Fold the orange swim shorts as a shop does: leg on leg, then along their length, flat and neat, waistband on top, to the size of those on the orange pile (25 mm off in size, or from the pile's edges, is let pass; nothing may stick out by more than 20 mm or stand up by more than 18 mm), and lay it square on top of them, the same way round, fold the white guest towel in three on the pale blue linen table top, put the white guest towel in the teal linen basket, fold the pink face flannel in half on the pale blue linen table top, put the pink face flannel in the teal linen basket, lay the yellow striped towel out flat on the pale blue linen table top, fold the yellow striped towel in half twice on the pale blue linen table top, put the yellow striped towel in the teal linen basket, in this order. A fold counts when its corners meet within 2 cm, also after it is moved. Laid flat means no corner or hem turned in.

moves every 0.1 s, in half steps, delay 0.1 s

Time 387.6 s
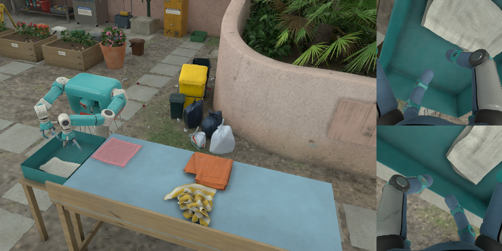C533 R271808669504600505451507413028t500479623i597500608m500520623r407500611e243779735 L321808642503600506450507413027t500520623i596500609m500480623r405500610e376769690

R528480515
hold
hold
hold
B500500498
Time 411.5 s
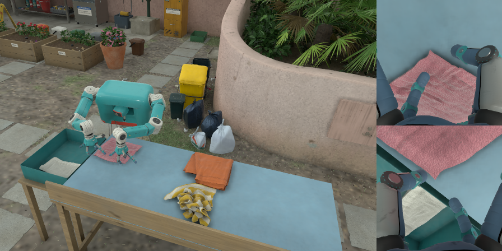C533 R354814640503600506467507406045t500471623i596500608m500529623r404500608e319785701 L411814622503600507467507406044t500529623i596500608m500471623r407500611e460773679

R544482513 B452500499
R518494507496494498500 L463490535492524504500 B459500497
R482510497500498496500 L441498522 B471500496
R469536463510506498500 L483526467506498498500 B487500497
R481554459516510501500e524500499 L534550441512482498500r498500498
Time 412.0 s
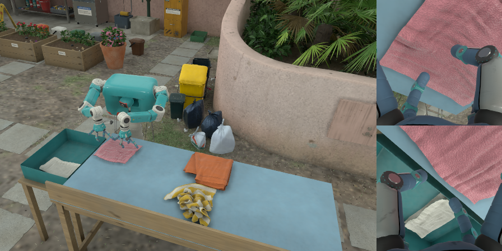C533 R360808668504600499471500404045t500471623i596500608m500529623r404500608e324783723 L409808653501600500457500410044t500529623i596500608m500471623r408500612e458773701

Re524508501 L535518471506482498500r498500498
R492496512500502502500e520506501
R498496504e516500501 Lr498500498
Re512498500 L504510490
R496506496 L500506492r498500498
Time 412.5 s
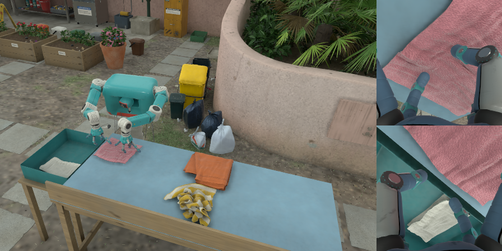C533 R358814664502600506467506406045t500471623i596500608m500529623r404500608e329784724 L415814646502600506466506406044t500529623i596500608m500471623r409500613e454772701

hold
hold
Lr496500497
R502500502 L500502504 B500500500
R506498512498500500500e486498498 L504500512
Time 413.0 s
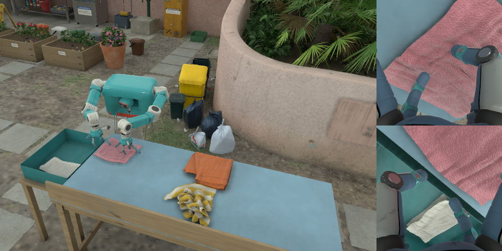C533 R357814663502600506466507406045t500471623i596500608m500529623r404500608e330784724 L415815645502600506466506406044t500529623i596500608m500471623r410500614e453772701

R513500522e472500499 L511500522r497500497
R519506533498498500500e468510501 L517504531498498500500r497500497
R525506541e472512503 L523504537r497500497e568514498
R527504545500498502500e476510503 L525502541498498502500e566504504
R525502543498498502500e482506503 L523502543498498502500e566496504
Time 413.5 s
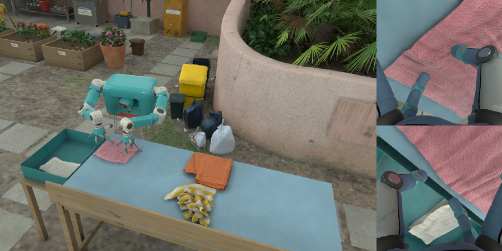C533 R362815669502600504467505406045t500471623i596500608m500529623r404500608e323787724 L418815651502600505467505406044t500529623i596500608m500471623r407500612e465776701

R527504543e484508503 L523504543e558492508
R527506545498498500500e488508502 L523504543500498500500e554496508
R527504543e490506502 L523502543498496502500
R527502543498498500500e492504502 L523504543
R527504543e494498500 L523504541500498500500
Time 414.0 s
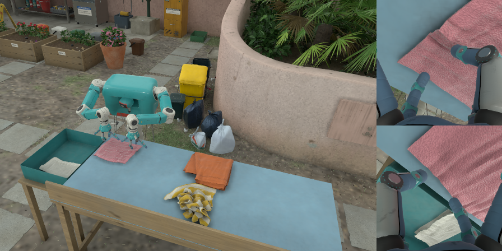C533 R369815681501600503469503405045t500471623i596500608m500529623r404500608e319790725 L424815662501600502469502405044t500529623i596500608m500471623r407500611e481776703

R527504543498498500500e494492498 L523504541498498500500
R527504543498498502500e494488498 L523504541
R527504541e494486498 L523504539500498500500
R521502533498498500500e498484496 L517502533500498500500
R513502524e498490498 L513502524
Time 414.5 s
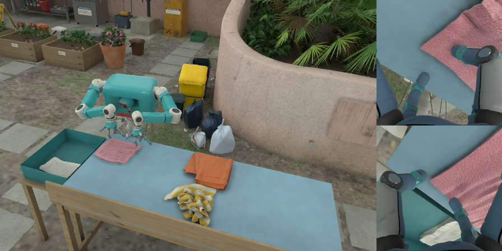C533 R377816692500600501470500404045t500471623i596500608m500529623r404500608e318788725 L430816673500600501470501404044t500529623i596500608m500471623r407500611e492778707

R506502512 L506502512
hold
hold
hold
L500500502
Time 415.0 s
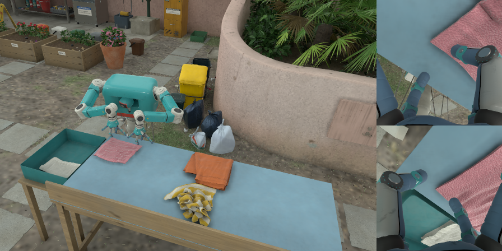C533 R378816695500600500471500404045t500471623i596500608m500529623r404500608e317788725 L432816676500600501471501404044t500529623i596500608m500471623r407500611e495778708

hold
R500502500 L500500500
R502502498
hold
hold
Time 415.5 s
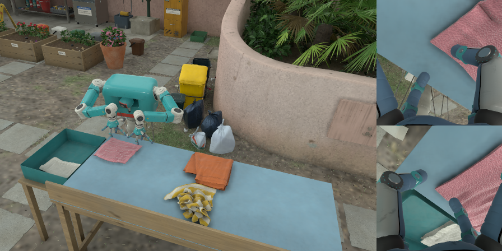C533 R378816695500600500471500404045t500471623i596500608m500529623r404500608e317788725 L432816676500600501471501404044t500529623i596500608m500471623r407500611e494778708

hold
R498506500 L500506500
R498510500502500500500e494488498 L500510500
R498512500e490484498 L500512502
R498514498e492488498 L502514502502500500500
